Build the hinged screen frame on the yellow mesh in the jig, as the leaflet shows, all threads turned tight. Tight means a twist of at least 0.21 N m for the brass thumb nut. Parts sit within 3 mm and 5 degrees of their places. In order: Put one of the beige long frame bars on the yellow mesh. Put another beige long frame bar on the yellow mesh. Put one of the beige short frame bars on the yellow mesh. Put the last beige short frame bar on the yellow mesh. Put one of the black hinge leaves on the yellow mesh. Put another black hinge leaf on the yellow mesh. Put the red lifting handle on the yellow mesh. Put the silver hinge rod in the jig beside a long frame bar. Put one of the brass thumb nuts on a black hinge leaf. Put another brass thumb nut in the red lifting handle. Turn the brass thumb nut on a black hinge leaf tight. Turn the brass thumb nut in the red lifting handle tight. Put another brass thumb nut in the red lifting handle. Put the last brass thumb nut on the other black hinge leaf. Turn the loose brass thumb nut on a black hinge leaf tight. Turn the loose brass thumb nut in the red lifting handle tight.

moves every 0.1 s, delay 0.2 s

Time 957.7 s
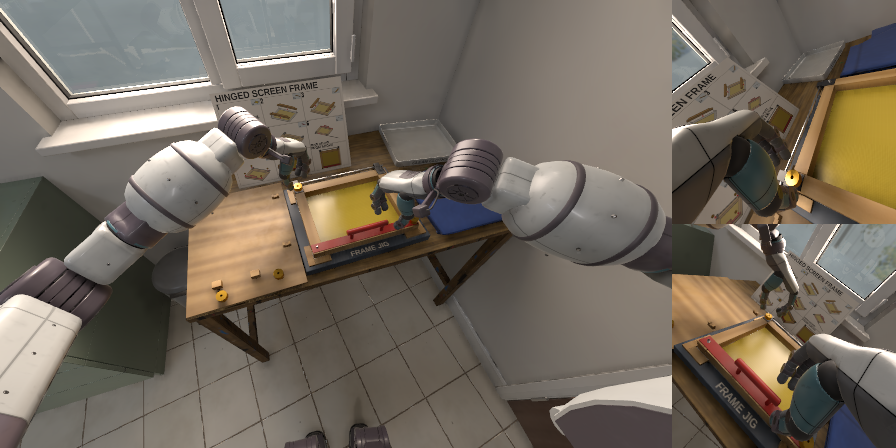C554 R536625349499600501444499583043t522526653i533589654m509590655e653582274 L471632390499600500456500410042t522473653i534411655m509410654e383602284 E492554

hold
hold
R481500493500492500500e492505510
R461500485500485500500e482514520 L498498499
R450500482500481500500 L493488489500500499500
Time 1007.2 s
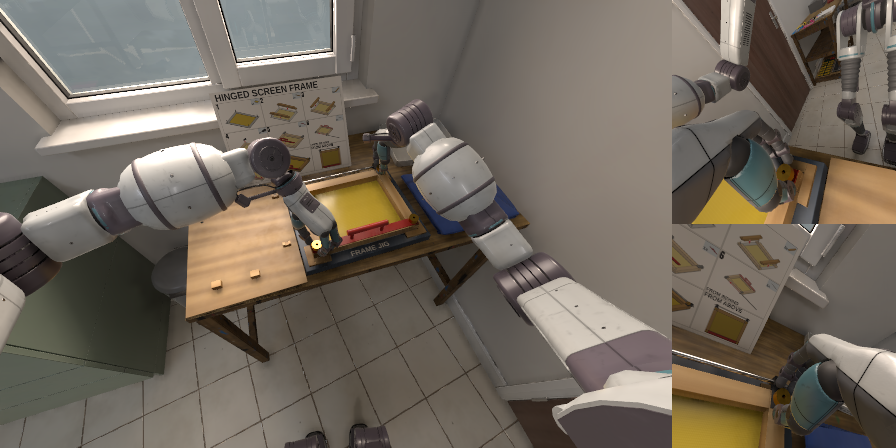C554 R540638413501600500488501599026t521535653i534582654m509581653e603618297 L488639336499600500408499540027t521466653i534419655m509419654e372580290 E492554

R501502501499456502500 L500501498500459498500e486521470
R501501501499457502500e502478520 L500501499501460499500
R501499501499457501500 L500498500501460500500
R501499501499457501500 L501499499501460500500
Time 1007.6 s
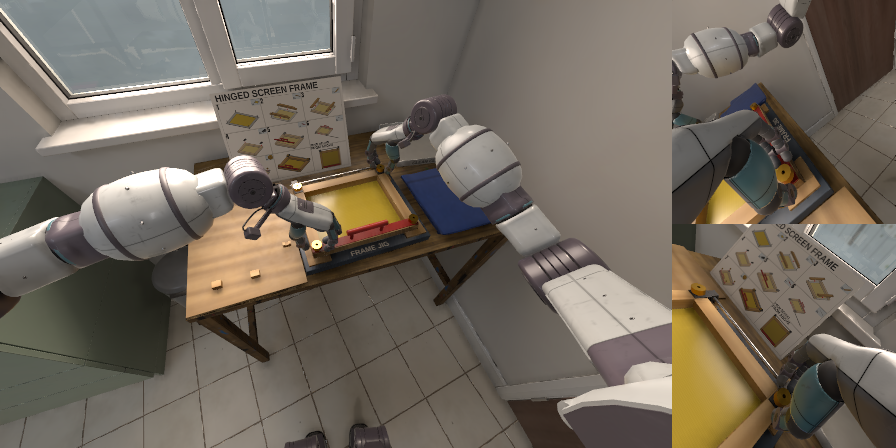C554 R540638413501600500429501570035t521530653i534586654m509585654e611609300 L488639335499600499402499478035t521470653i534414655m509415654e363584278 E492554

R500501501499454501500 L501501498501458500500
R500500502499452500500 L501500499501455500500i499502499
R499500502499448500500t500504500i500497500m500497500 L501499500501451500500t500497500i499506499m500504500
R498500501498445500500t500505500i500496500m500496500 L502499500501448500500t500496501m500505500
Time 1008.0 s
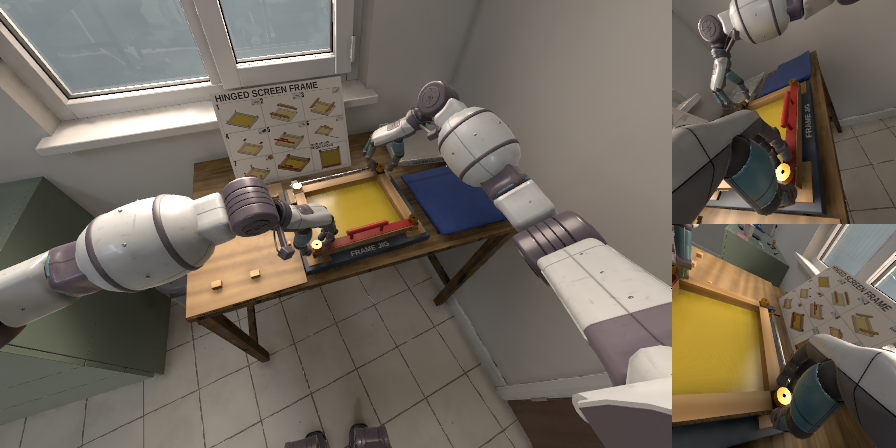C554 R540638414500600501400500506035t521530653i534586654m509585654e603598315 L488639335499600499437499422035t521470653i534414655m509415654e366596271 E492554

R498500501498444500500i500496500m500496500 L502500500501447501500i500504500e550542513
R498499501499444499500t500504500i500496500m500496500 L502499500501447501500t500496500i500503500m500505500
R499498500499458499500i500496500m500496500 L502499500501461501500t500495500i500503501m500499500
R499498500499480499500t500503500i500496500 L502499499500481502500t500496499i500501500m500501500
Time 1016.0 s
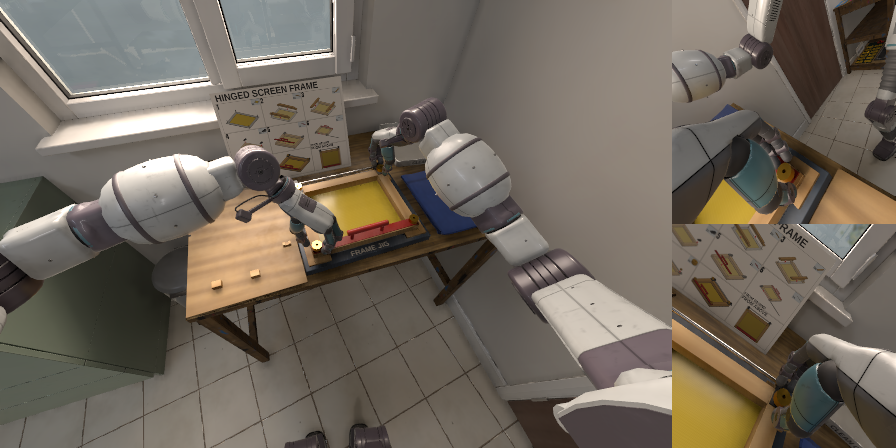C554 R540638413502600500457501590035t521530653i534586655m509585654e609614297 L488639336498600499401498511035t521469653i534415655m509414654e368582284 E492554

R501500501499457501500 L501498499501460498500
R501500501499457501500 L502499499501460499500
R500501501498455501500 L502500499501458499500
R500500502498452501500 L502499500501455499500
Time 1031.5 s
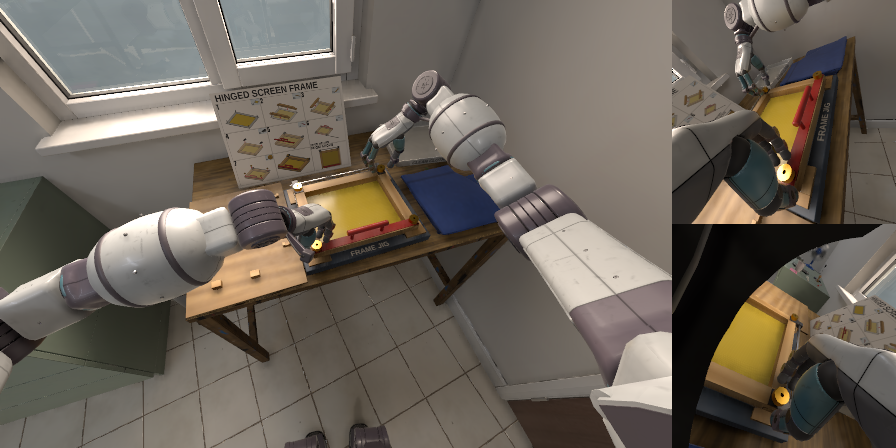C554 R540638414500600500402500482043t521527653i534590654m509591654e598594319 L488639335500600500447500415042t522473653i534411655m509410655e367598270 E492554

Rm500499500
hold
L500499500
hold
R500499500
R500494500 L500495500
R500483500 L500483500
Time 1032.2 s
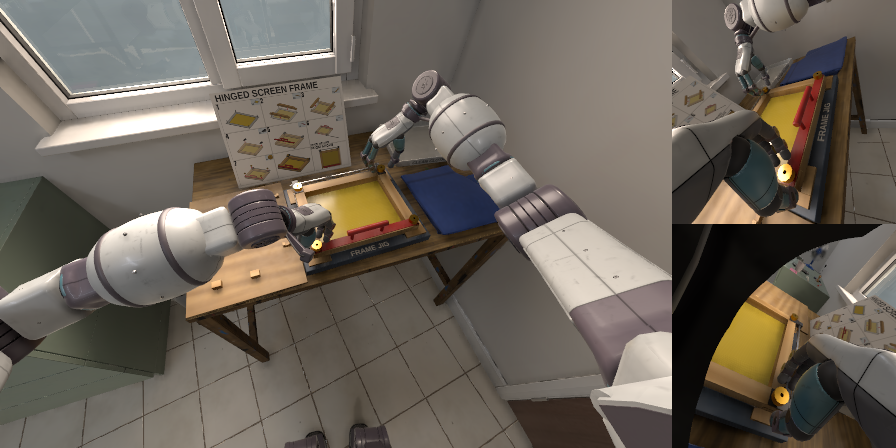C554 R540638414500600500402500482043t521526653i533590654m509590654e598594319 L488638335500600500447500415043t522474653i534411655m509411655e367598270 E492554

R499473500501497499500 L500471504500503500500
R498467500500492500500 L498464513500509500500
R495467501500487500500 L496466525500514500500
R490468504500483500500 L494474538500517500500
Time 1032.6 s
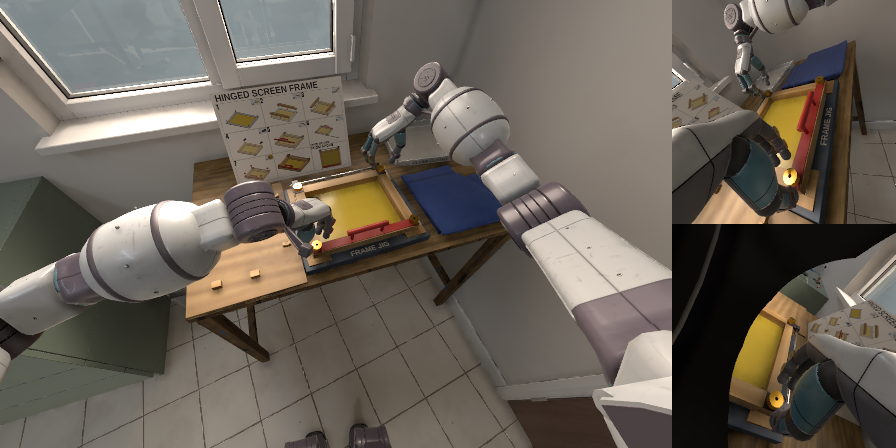C554 R540630414500600501402501479043t521526653i533590654m509590654e598591321 L488630336500600500445500417043t522474653i534411655m509411655e366593274 E492554

R484474505500482500500 L494482546499519500500
R478482507499483500500 L493487550499519500500
R479490506499487500500 L493491551500519500500e510482523
R488496503500493500500 L493494551501519499500e514485524
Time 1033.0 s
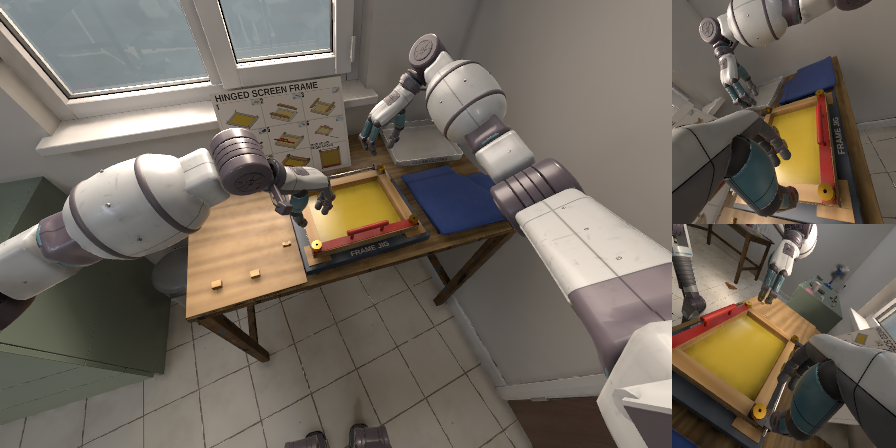C554 R536619416499600501409500459043t521526653i533590654m509590654e592584327 L486621349499600500428500431043t521474653i534411655m509411655e366585280 E492554

L493495550501518500500
R502500500 L495496550500518500500
R501499500500500500500 L495496550500518500500
L493499549500518500500
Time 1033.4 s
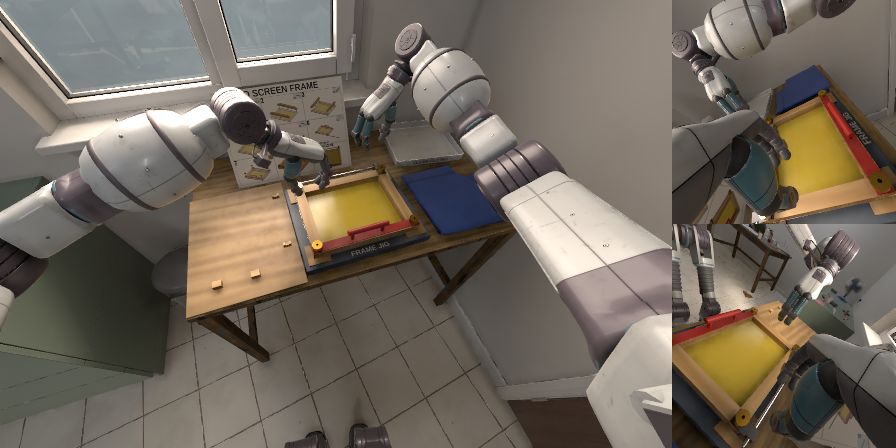C554 R531616417499600501414500448043t521526653i533590654m509590654e585579331 L484618370500600499412499453043t521474653i534411655m509411655e373579290 E492554

L493500546501517501500
L494500540501515501500
L496499528501511501500
L498500513
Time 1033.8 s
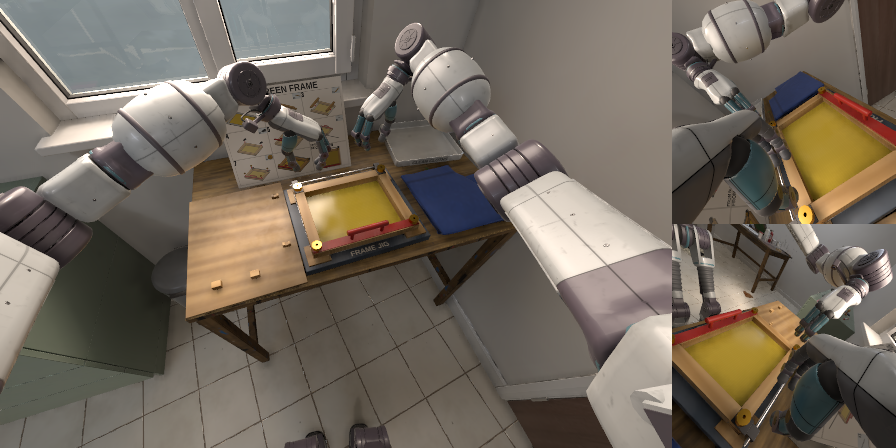C554 R531616417499600501414500448043t521526653i533590654m509590654e585579331 L481617391500600499402500478043t521474653i534411655m509411655e386577302 E492554

hold
hold
L500500499
hold
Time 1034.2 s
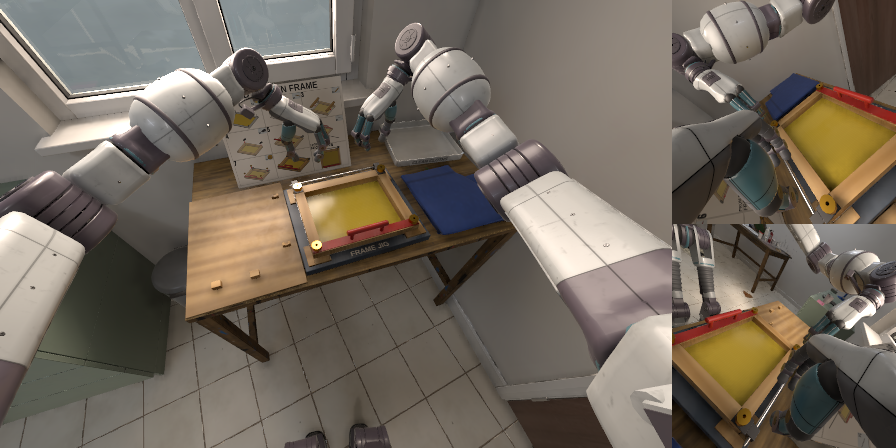C554 R531616417499600500414500448043t521526653i533590654m509590654e585579331 L480617398499600499401499488043t521474653i534411655m509411655e392575307 E492554

hold
R500502501 L500502501
R500502501
L500501500
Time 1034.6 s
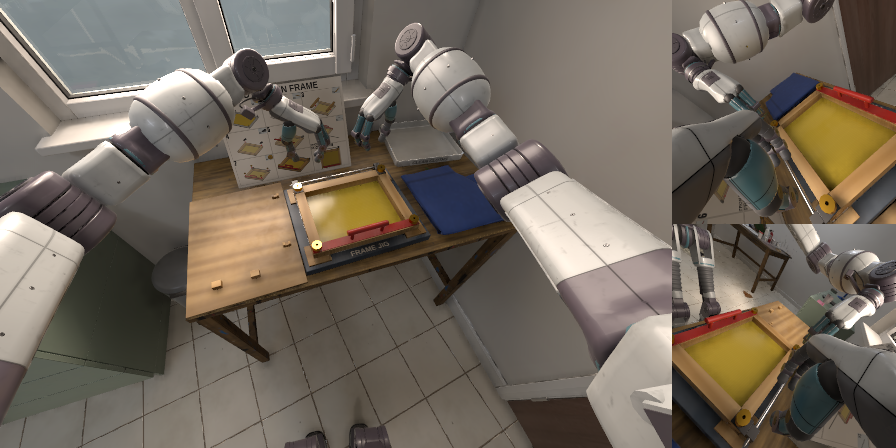C554 R531616417499600501414500448043t521526653i533590654m509590654e585579331 L480617398499600499401499488043t521474653i534411655m509411655e392575307 E492554

hold
hold
R511498501500507500500 L494498491500496500500e486498492
R522497503500515500500 L488496482500491500500
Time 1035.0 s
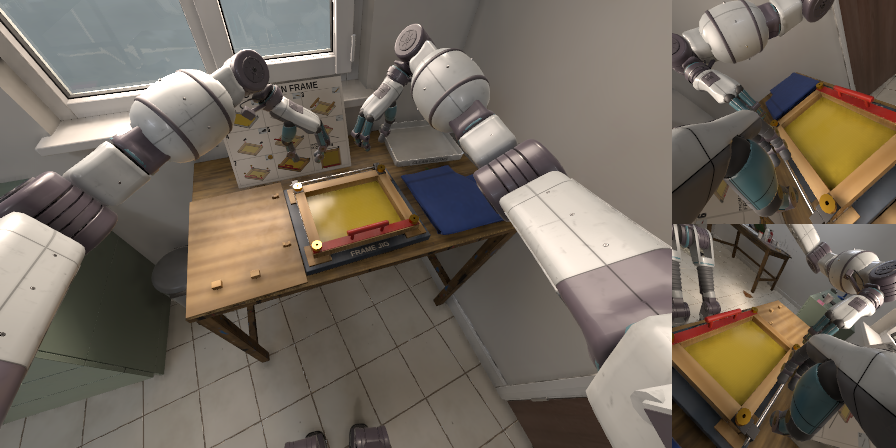C554 R531616417499600500414500448043t521526653i533590654m509590654e584579332 L480617398499600499401499488043t521474653i534411655m509411655e392575307 E492554

R529496503500519500500 L481494474500487500500
R527496502500519500500 L479493468500485500500
R527496503500520500500 L476493466500484499500
R527496503500520500500 L475493466500484499500
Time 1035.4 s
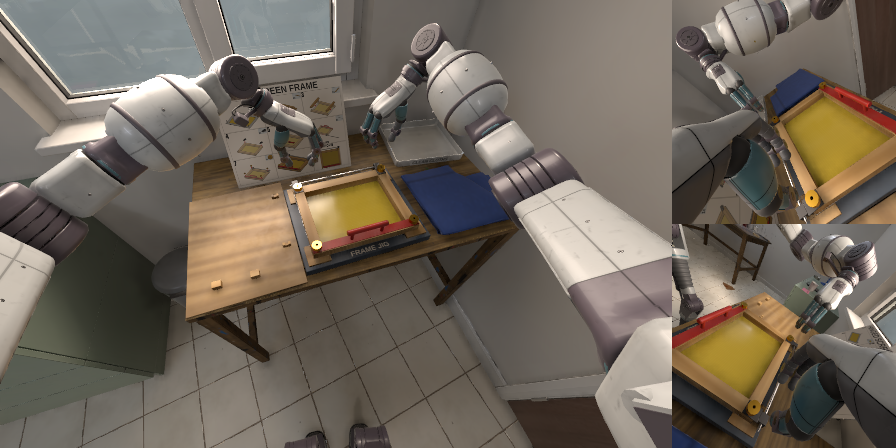C554 R541615418500600500405500470043t521526653i533590654m509590654e594582327 L473615389498600500404498471043t521474653i534411655m509411655e378575298 E492554

R528497503500519500500e529505484 L475493467500483500500
R528497503500519500500 L477493467499483500500
R528496503501519500500 L478493468499484500500e469491467
R528496503501519501500 L479494470499486500500e472490469
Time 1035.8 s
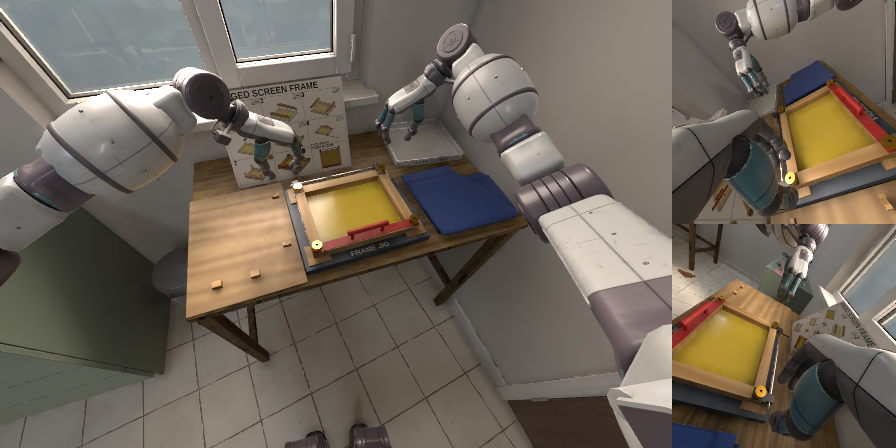C554 R551614420500600500400500495043t521526653i533590654m509590654e603584322 L465613376499600500413499451043t521474653i534411655m509411655e366575286 E492554

R527497504500519501500 L483494475500489500500
R527497504500519500500 L487496481500491499500
R525497504500518500500 L493498490
R523497503501516500500 L497500497499498500500
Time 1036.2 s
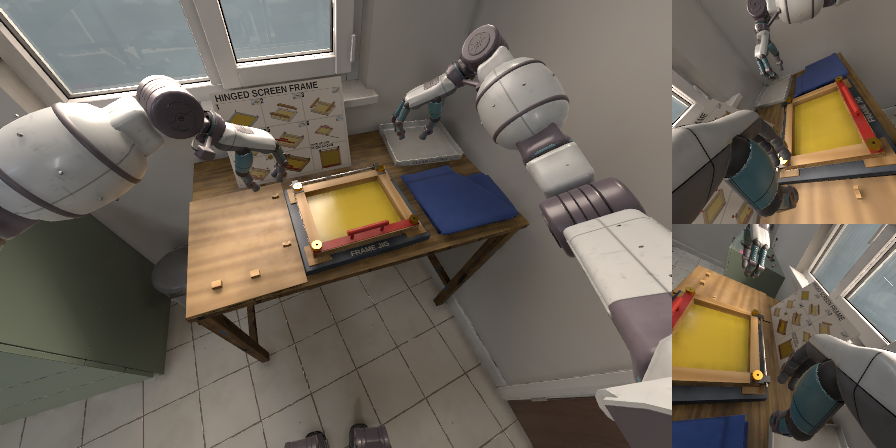C554 R562612421499600500403499523043t521526653i533590654m509590654e613586316 L457610365499600500424499435043t521474653i534411655m509411655e355571273 E492554

R514499502501510500500
hold
L500500501
hold
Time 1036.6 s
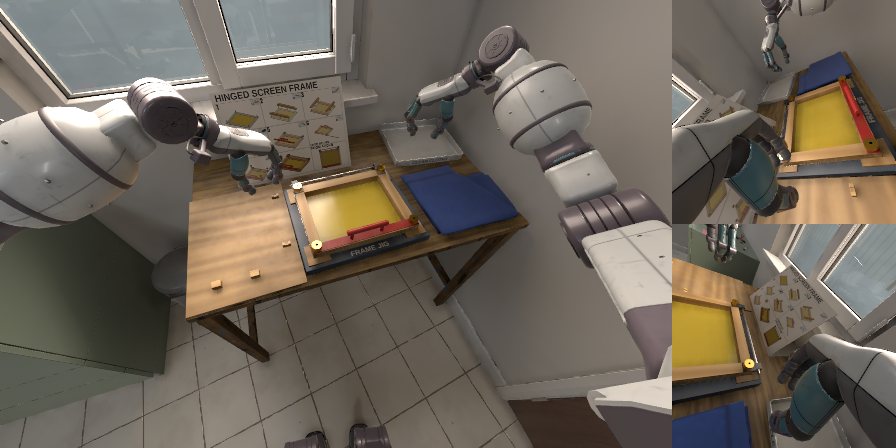C554 R570611422499600501409499541043t521526653i533590654m509590654e620587310 L455610363499600500426499432043t521474653i534411655m509411655e352571270 E492554

hold
hold
L500499500
R500500499
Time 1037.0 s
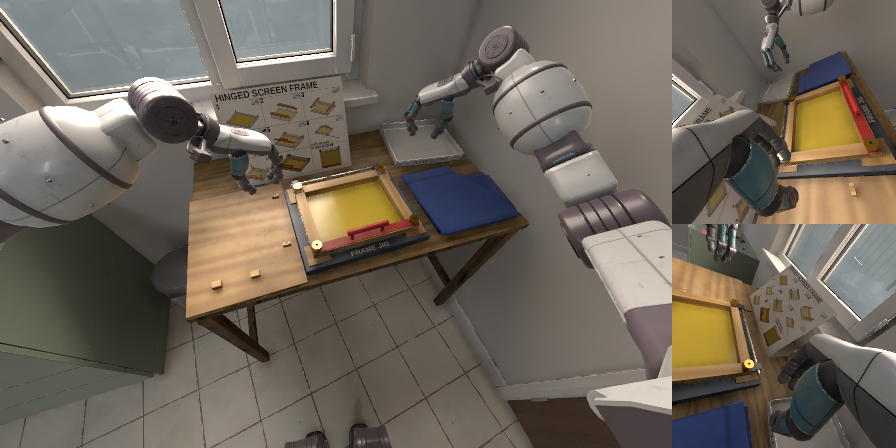C554 R570611422499600501409499541043t521526653i533590654m509590654e620587310 L455610363499600499426499432043t521474653i534411655m509411655e353571270 E492554

hold
hold
hold
hold
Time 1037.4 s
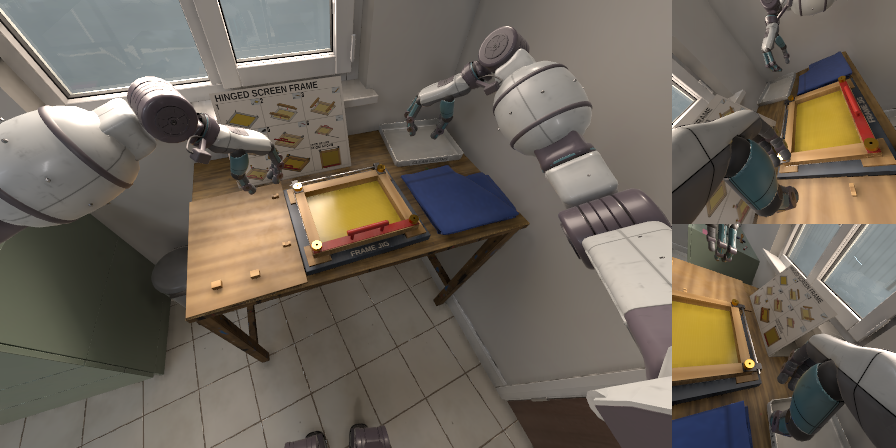C554 R570611422499600501409499541043t521526653i533590654m509590654e620587310 L455609363499600499426499433043t521474653i534411655m509411655e353571270 E492554

hold
hold
hold
hold
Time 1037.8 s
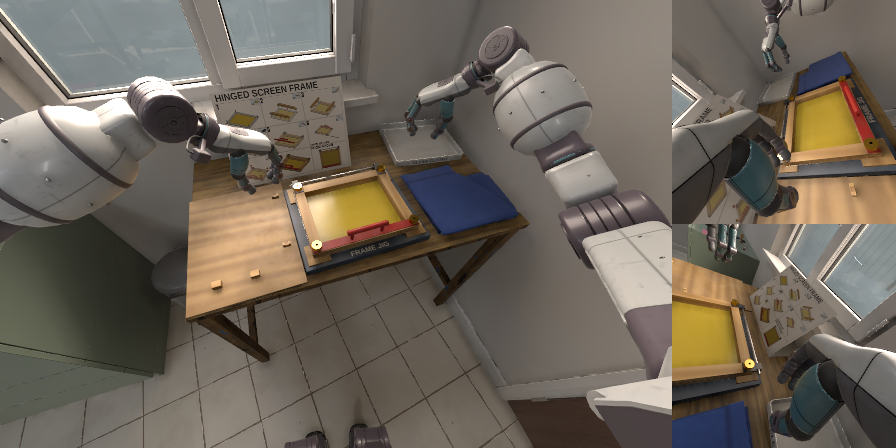C554 R570611422499600501409499541043t521526653i533590654m509590654e620587310 L455609363499600499426499433043t521474653i534411655m509411655e353571270 E492554

hold
hold
hold
hold
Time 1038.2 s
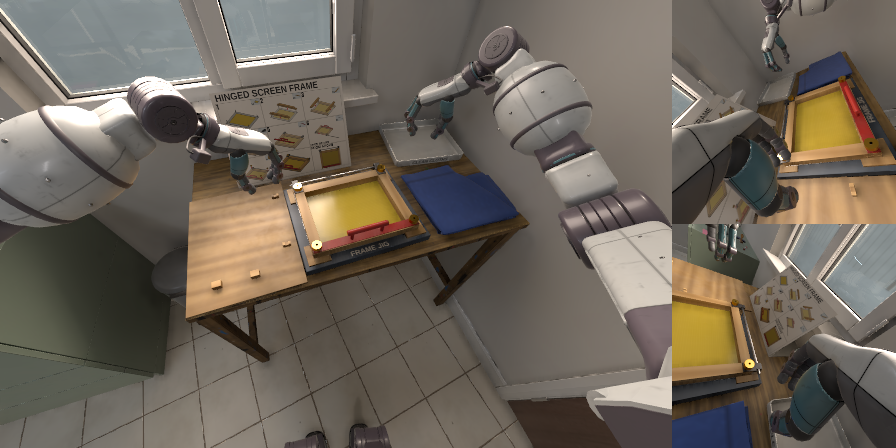C554 R570611422499600501409499541043t521526653i533590654m509590654e620587310 L455609363499600499426499433043t521474653i534411655m509411655e353571270 E492554

done
